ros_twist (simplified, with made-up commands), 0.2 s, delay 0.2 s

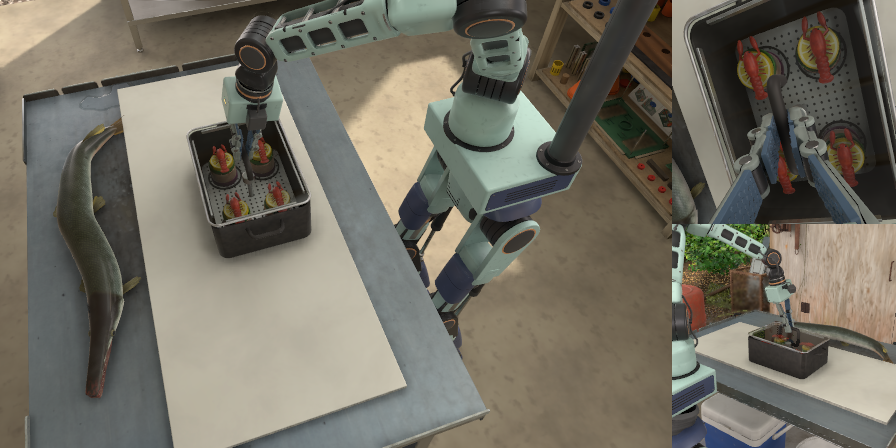R 521 -83 168, 18 -19 -97, -98 1 -18, 12. Base. Camera 609 696 957, -21 -56 -81, -94 33 1

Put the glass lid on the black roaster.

twist: {linear: {x: 0.000, y: 0.001, z: -0.018}, angular: {x: -0.02, y: -0.01, z: 0.00}}
gripper: {position: 0.036}
cmd_vel: {linear: {x: 0.000, y: 0.000}, angular: {z: 0.00}}
